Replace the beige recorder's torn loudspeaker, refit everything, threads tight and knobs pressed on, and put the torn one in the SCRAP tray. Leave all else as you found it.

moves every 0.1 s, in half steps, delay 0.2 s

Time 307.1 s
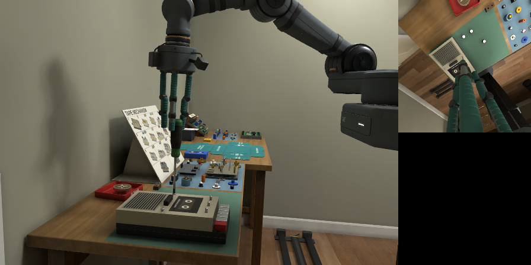C507 R482517467497600502512498599040e542436474

R512504502501618498500e501522498
R513504500500616500500
R513504499498616499500
R512504496498616499500
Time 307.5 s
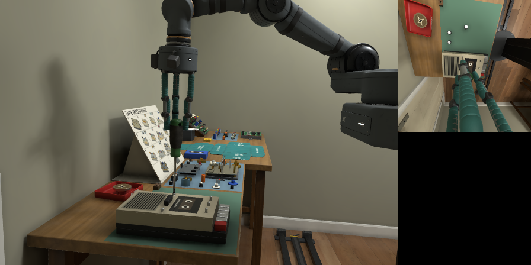C507 R485518467500600504585498553040e542439474

R511504493498618499500
R508504490498618499500
R506504489498616499500
R502504488498616499500
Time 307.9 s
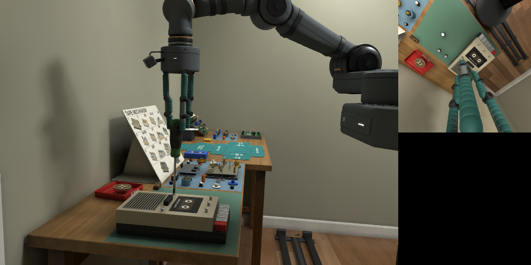C507 R487518466502600502595498468040e543441474

R500504487498618499500
R498504489498610499500e497536497
R498504493498568499500e500534500
hold
